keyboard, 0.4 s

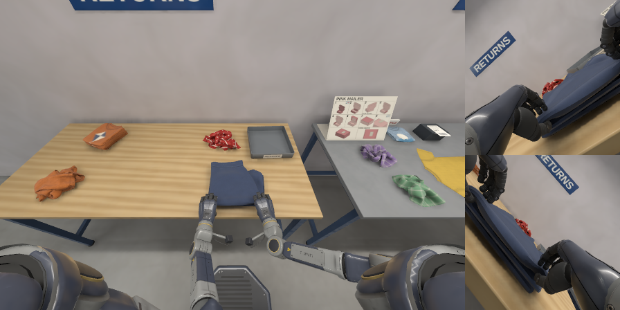R 126 734 335, 2 74 67, -29 -64 72, 15, tips 16 34 124, 21 64 125, 4 64 125, -12 60 122, -28 62 109. L -90 732 330, 3 75 67, -5 67 -74, 22, tips 15 -28 124, 21 -65 126, 4 -65 125, -13 -65 121, -28 -68 109. Base. Head 0 49. Camera 1608, 0 75 66, 100 0 0

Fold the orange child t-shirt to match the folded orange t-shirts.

R> d1 r6 thumb 0 -1 0 L> d1 r5 x1
